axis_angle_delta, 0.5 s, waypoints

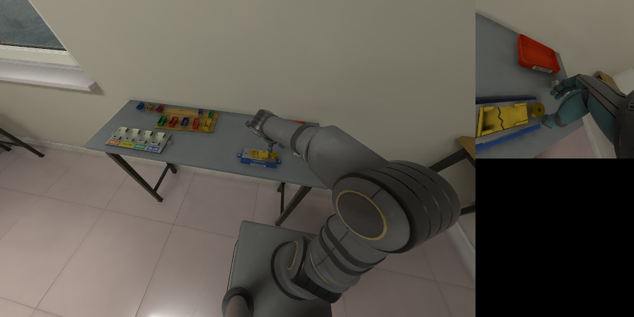R 441 97 89, 0 0 -100, 69 -73 0, 43, tips 13 11 105, 20 67 106, 5 67 105. Base. Camera 11 173 576, 58 11 -81, 19 -98 0

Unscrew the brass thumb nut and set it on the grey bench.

position: -0.1 0.0 -0.2; rotation: 0.84 -0.53 0.10 0.1; gripper: 3.7; thumb: 0.0 0.2 0.0; index: 0.0 -0.2 0.0; middle: 0.0 -0.2 0.0
base: 0.0 0.0 0.0
